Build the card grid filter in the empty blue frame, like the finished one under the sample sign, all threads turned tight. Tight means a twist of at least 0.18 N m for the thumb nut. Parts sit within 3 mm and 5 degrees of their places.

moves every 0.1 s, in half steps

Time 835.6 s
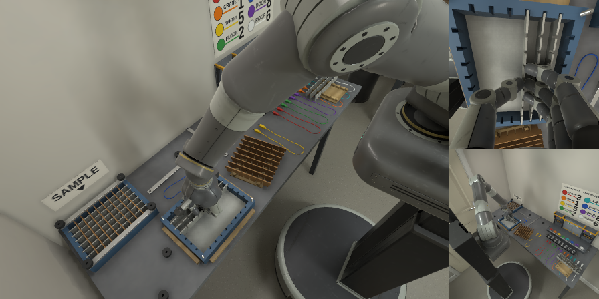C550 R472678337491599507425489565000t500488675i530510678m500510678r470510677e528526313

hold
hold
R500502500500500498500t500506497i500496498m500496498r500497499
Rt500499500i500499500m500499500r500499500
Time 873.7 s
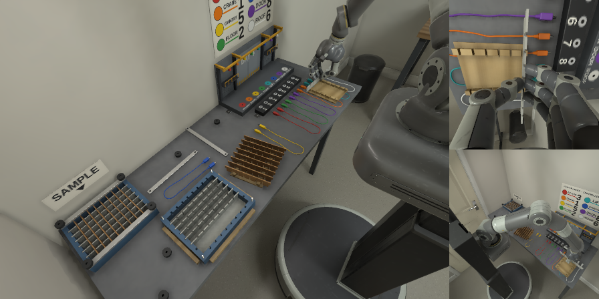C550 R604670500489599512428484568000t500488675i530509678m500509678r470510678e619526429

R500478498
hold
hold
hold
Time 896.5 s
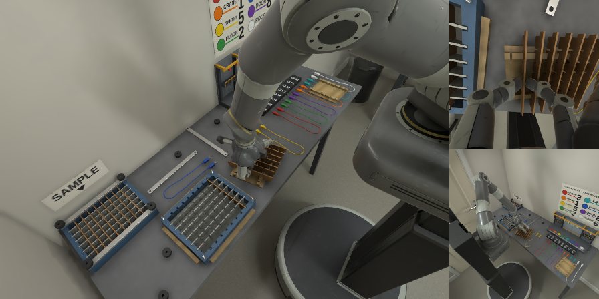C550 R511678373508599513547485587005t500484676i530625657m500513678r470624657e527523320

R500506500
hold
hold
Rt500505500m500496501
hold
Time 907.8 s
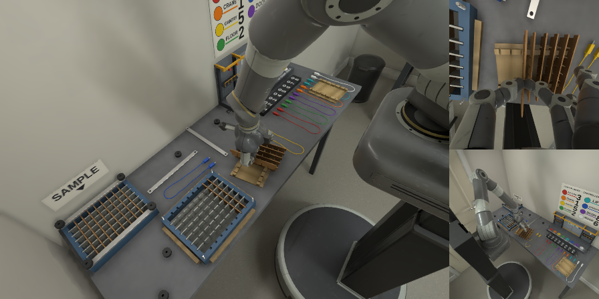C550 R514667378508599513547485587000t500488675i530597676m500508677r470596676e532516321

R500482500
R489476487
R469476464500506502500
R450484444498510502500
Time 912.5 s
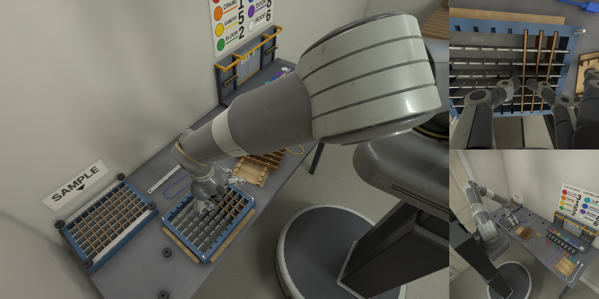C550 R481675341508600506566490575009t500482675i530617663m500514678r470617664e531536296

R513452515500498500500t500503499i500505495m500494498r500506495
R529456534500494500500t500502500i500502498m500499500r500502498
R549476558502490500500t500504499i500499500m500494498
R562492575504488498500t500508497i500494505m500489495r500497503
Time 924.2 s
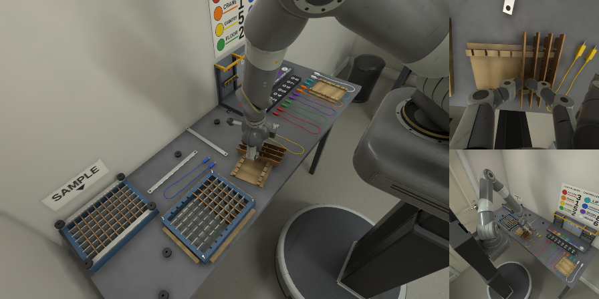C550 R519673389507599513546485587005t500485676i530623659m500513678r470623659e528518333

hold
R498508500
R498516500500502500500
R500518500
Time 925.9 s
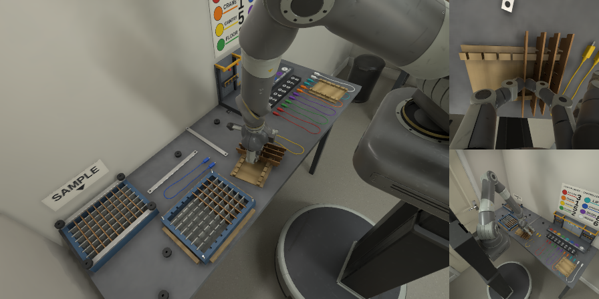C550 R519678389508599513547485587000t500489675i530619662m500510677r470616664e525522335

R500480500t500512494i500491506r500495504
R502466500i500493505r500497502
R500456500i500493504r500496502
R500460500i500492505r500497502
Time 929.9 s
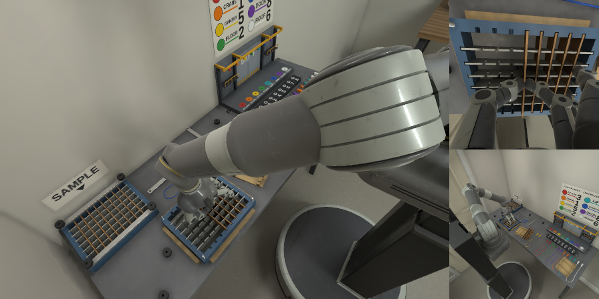C550 R472676332507600506566491575000t500489675i530594676m500509677r470594676e532542292

hold
hold
hold
Rt500509496m500484493
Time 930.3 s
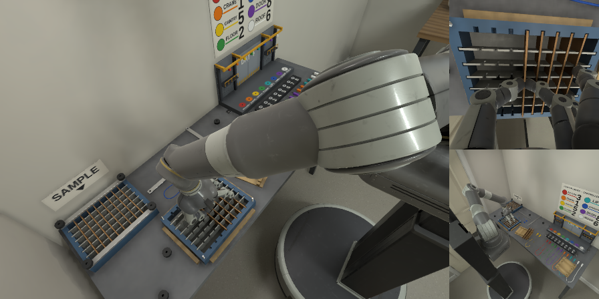C550 R472677332507600506566491575000t500489675i530594676m500509677r470594676e532542292

Rt500503499m500494498
Rt500499500m500501500
Rt500498500m500502500
Rt500496500m500503500
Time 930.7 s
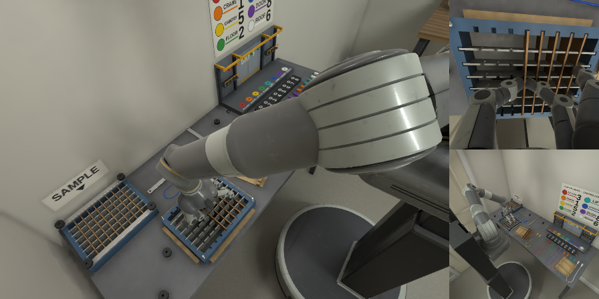C550 R473677332507600506566491575001t500488675i530594676m500512678r470594676e532542292

Rt500496500m500503500
Rt500495500i500502499r500502499
Rt500495500
Rm500502500
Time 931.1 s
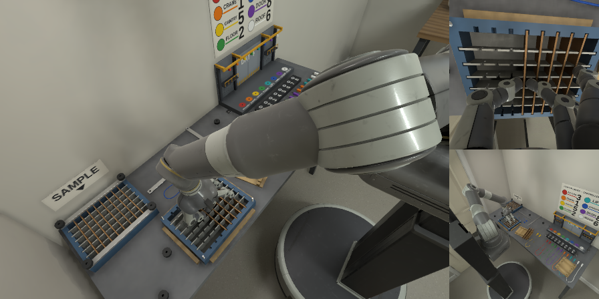C550 R472677332507600506566491575006t500484674i530595675m500514677r470596675e532542292

Rt500496501
Rm500502500
Rm500502500
hold
Rm500502500
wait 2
R500490502i500529482r500528482
R500476504t500503499i500526485m500495498r500525485
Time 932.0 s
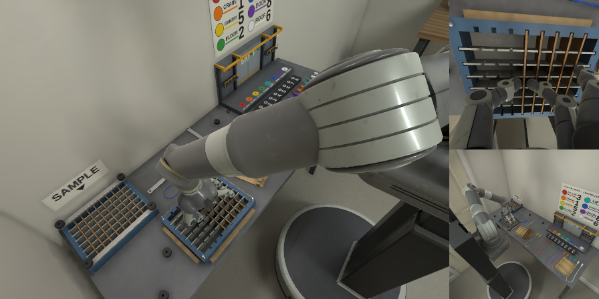C550 R472676332507600506566491575010t500482675i530602673m500515677r470602672e532541292

R507460510t500509497i500513492m500486495r500513492
R520450521500498498500t500513495i500496503m500481492r500493505
R540462547500494498500t500500501i500506495m500504503r500506495e511460511
R556484570502492498500t500498501i500506495m500505503r500507495e502464524
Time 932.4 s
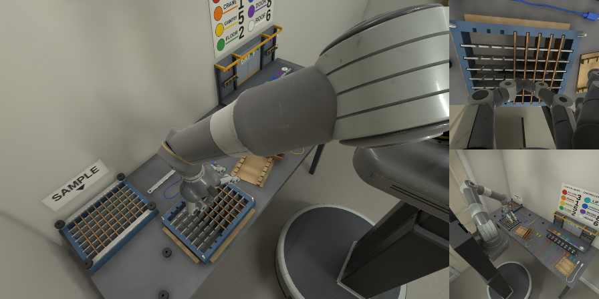C550 R477667338507600507564490576000t500487674i530617664m500507674r470614665e535533293

R564496581502492498500i500501499m500504502r500503498e496466532
R566500581502492498500t500499501i500503497m500501501r500504497
R566500581502492498500t500504499i500499501m500493498r500498501
R564500579502492498500t500508497i500493505m500487494r500494504
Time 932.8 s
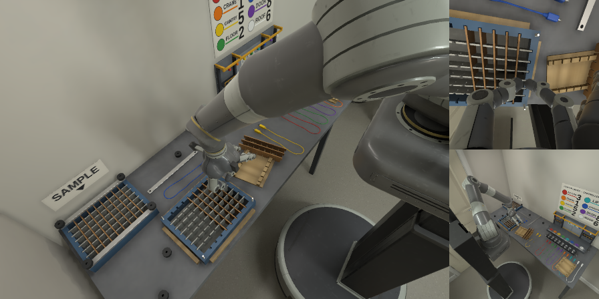C550 R492667356507599508559489580001t500486675i530622660m500510677r470623659e533526302

R564500579504492498500t500498501i500503497m500503501r500502498
R564500579504492498500m500506503r500505496
R564498579504490500500r500507494
R566500579502492500500r500505496
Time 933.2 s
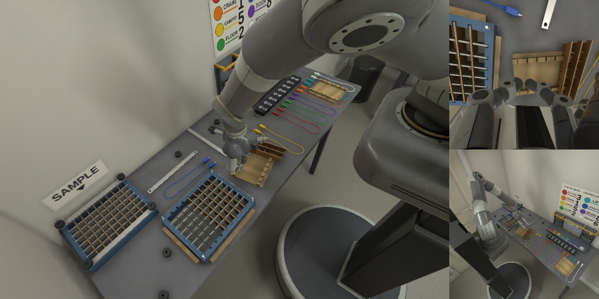C550 R506667374507599511553487584004t500485675i530623658m500512678r470620661e531520315

R566500581502492498500r500504496
R564502577504492498500m500501500
R551510562504494498500e493494561
R538520547502496500500e488506553
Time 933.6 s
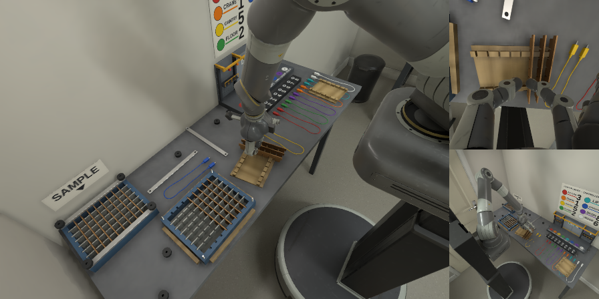C550 R519668391508599513548485587006t500484675i530624657m500513678r470624657e530516332

R520524527e487512537
R507524508e489514519
R502514500e494510506
Re498502500
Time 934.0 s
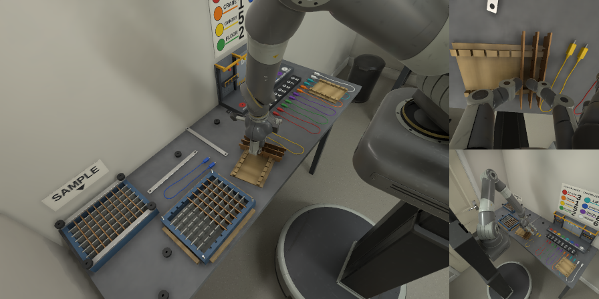C550 R522673394507599514547485587006t500484675i530624657m500514678r470624657e527518337

R500498498500500500500
R500500500
hold
R498506500
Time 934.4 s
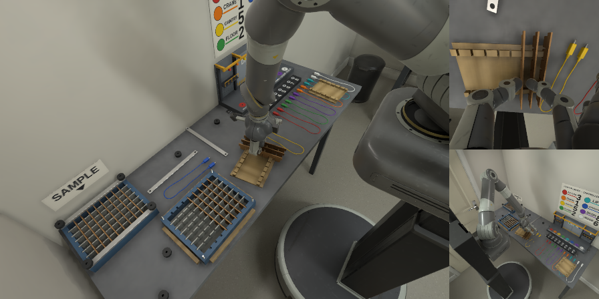C550 R522673394507599514547485587006t500484675i530624657m500514678r470624657e527518337

R498514498500498500500
R500520498
R500520500
R500516500
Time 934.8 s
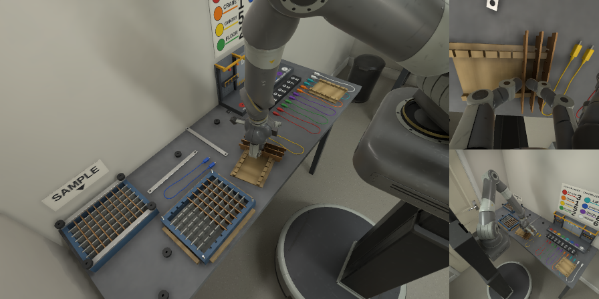C550 R522677394508599514546484587006t500484675i530624657m500514678r470624657e525521339

R500512500
R500506500
hold
hold
Rt500504500m500496500
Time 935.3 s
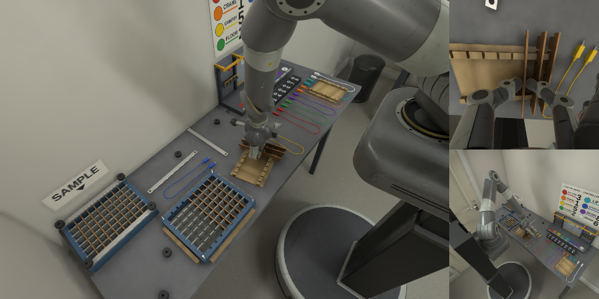C550 R522678394507599514546484587005t500484675i530624657m500512678r470624657e525522340

hold
Rt500504500m500496500
Rt500499500m500499500
Rt500504498i500498502m500492496r500498502
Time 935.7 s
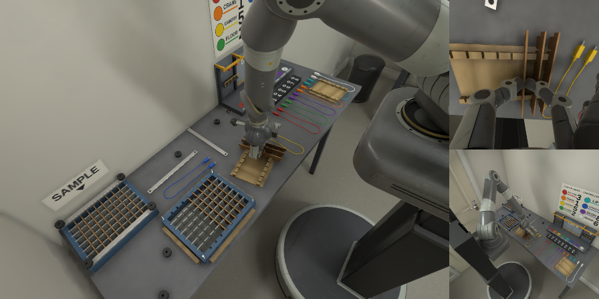C550 R522678394507599514546484587001t500487676i530624657m500510678r470624657e525522340

Rt500509495i500495504m500484492r500494505
Rt500514494i500493506m500479489r500493506
Ri500492506m500480490r500492506
R500494500t500512495i500492506m500481491r500492506
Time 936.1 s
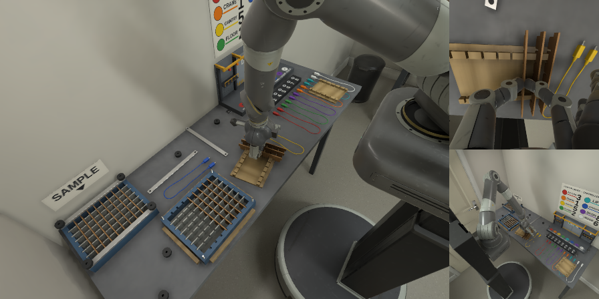C550 R522678394507599514546485587000t500488675i530617663m500509677r470616664e525522340

R500486500i500492506r500492506
R500472500i500492505r500492505
R500458500i500492505r500492505
R502456500i500492505r500492505
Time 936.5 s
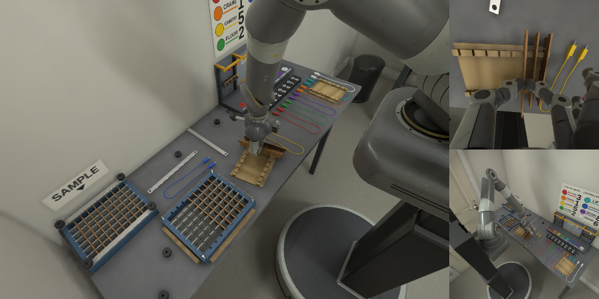C550 R522671394507599514546485587000t500488675i530607669m500509677r470607670e528518337

R502466500i500492505r500492505
R500482500i500492504r500492504
R498494500i500491504r500494503
Ri500493503r500495502
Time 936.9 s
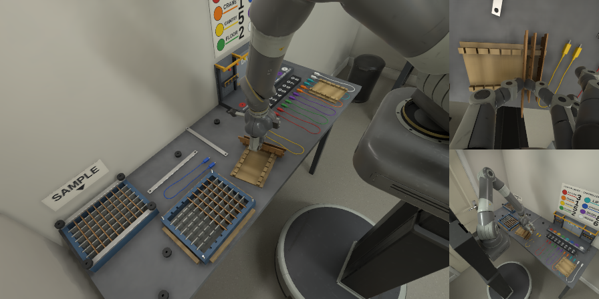C550 R522667394507599514546485587000t500488675i530597675m500509677r470598675e530515334

Rr500496502
hold
hold
R500488500
R498476496
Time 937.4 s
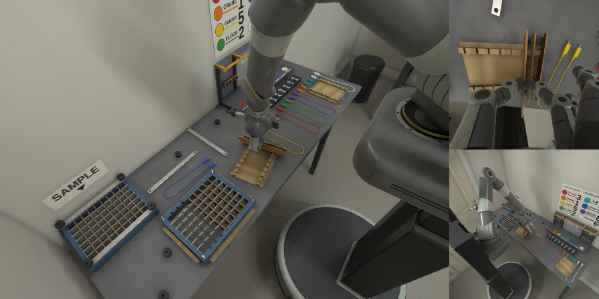C550 R522666394507599514546484587000t500488675i530595676m500509677r470595676e530514334

R482474475500502500500
R462480453498506500500
R445488432498508500500
R436496423498508500500
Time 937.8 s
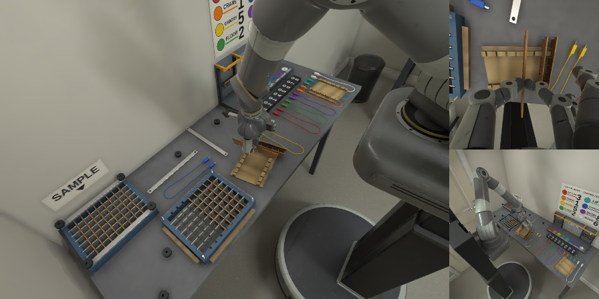C550 R514662384507599512550486586000t500488675i530595676m500509677r470595676e533514322

R434500419498508500500
R433502417498508500500
R433502417498506502500
R434500419498506502500
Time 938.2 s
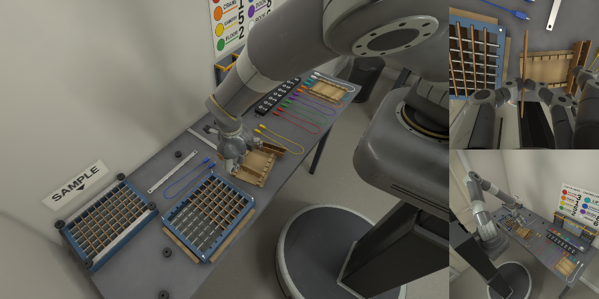C550 R499662366508599511555487583000t500488675i530595676m500509677r470595676e535520307

R436500419498508502500
R434500419496508502500
R434500419496508502500e505532460
R434500419498508502500e505536460
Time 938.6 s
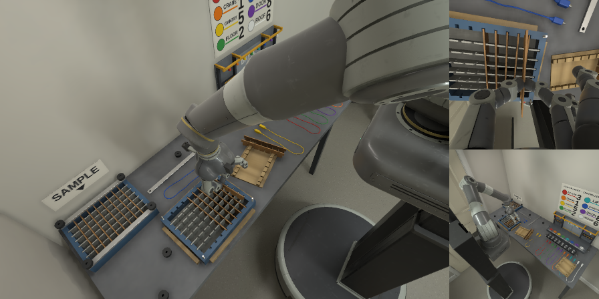C550 R484662347507599509560488579000t500488675i530595676m500509677r470595676e537527296

R433500417498508502500e503534466
R438504423496508502500e498536474
R451522442
R467538460498504502500
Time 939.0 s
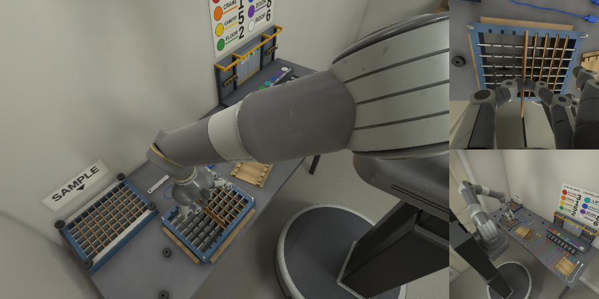C550 R471664330507599507565490576000t500488675i530595676m500509677r470595676e536536290

R484536481
R498528494
R500514502
hold
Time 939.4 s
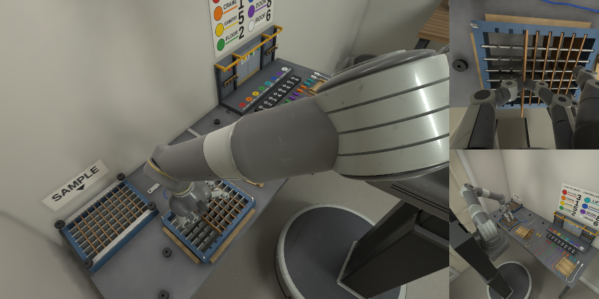C550 R469670328507600507566490575000t500488675i530595676m500509677r470595676e534541289

hold
hold
hold
R502506500
R502512500500498498500
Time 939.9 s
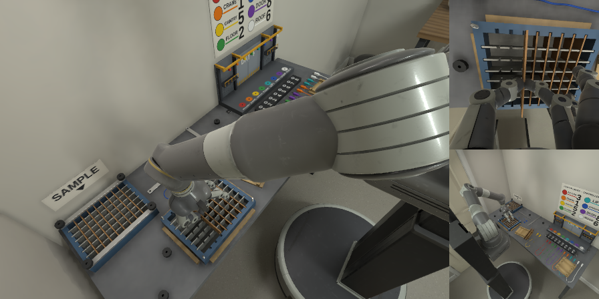C550 R469671328506600507566491575000t500488675i530594676m500509677r470595676e534541289

R500516500
R500518500
R500518500
R500516502
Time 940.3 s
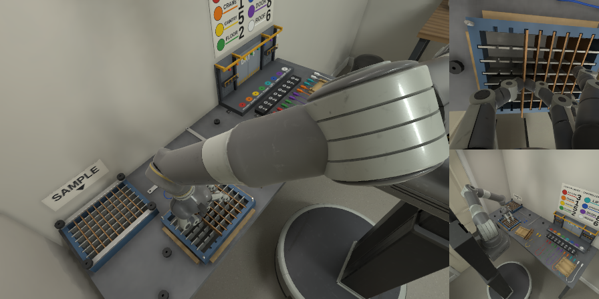C550 R469675328507600507565490575000t500488675i530594676m500509677r470595676e533543289

R500516502
R500514500
hold
hold
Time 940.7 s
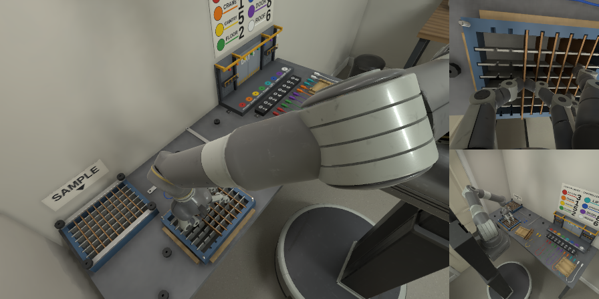C550 R469677328507600507565490575000t500488675i530594676m500509677r470595676e532545290

hold
R502502500t500511495m500483492
Rt500505498m500492497
Rt500499500m500501500
Rt500498500m500502500
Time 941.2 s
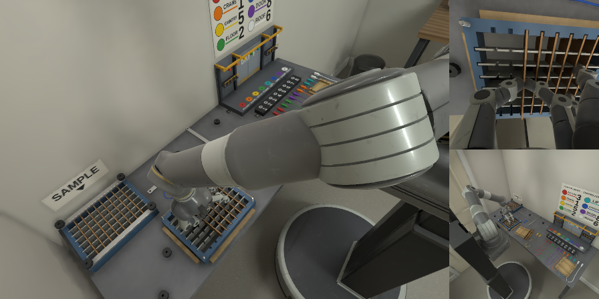C550 R469677328507600507565490575000t500488675i530595676m500510677r470595676e532545290

Rt500497500m500503500
Rt500496500m500503500
Ri500502499m500503500r500502499
Rt500496500m500504500
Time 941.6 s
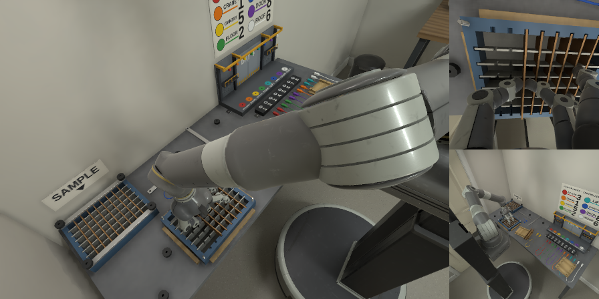C550 R469677328507600507565490575003t500485674i530595676m500512677r470595676e532545290

Rt500496501
Rt500496501m500504501
Rm500504501
Rm500505501
Rt500497501
Rt500496502i500516491m500505503r500515492
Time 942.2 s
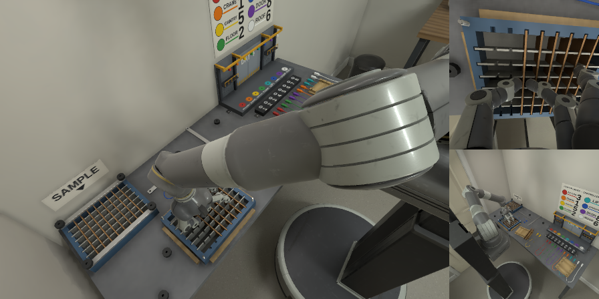C550 R469677328507600507565490575006t500483674i530596675m500513676r470596676e532545290

R500492500t500498501i500528482m500502501r500528482
R502482500t500504499i500521487m500494498r500521486
R507464508t500511496i500504498m500484493r500504497
R514448519t500513495i500492506m500481492r500494505
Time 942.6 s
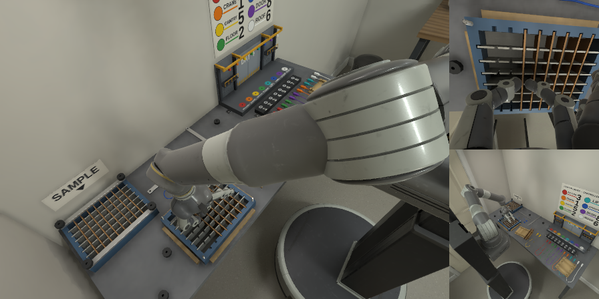C550 R470673328507600507565490575000t500485674i530619662m500508675r470618662e533542290

R531456542500496500500t500497502i500500501m500506504r500499501
R551480566500494498500t500497501i500508494m500505503r500508494
R560494580502494498500t500497502i500511491m500507504r500509492
R564498581502492498500t500499501r500509492
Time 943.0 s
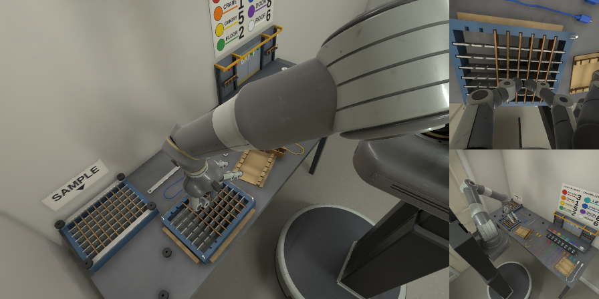C550 R479667341507599507562490578003t500485675i530622660m500511677r470619662e535532295

R564498581502492498500i500503497r500505496e494474531
R564500581502494498500m500501500r500505496e492478533
R564500581504494498500
R562500581504492498500
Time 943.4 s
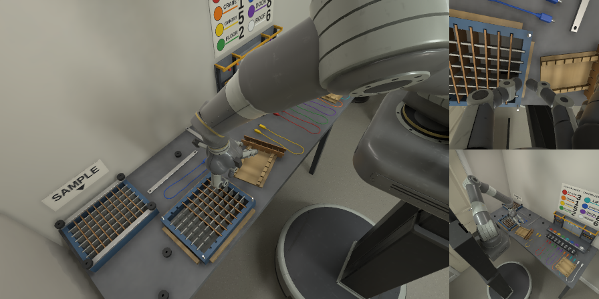C550 R494667360508599509557488581006t500484676i530625657m500513678r470624658e533525303

R562500579502492500500
R564500579502494498500
R564498581502494498500
R564500581502494500500
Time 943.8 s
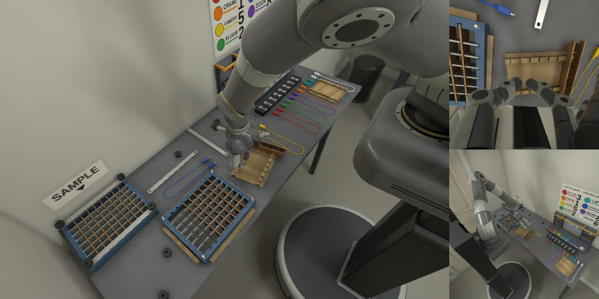C550 R508667378508599511552487584006t500484676i530625657m500513678r470623658e530520318

R564500581504494500500
R564500581504494498500
R555508568502494498500
R542518553502496500500
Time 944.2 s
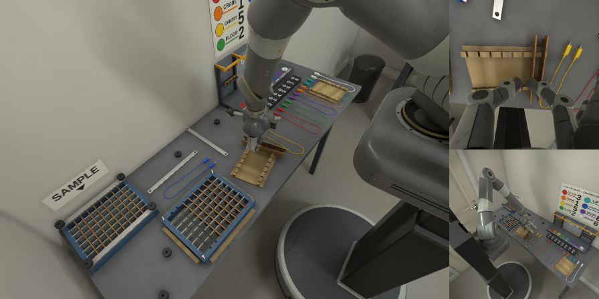C550 R522668395508599513548485587006t500484676i530625657m500513678r470623658e529516336

R527524532502498500500
R509524511
R500516500
hold
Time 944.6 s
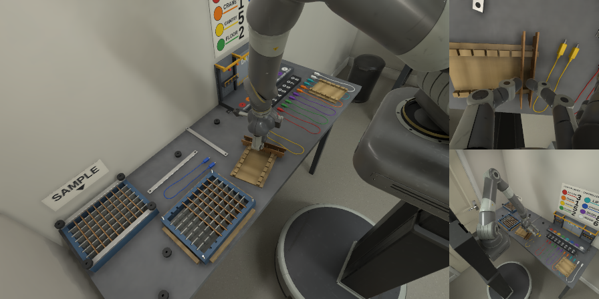C550 R525673399508599513547485587006t500484676i530625657m500513678r470623658e527518343

R502500500500500500500
hold
hold
R498506500
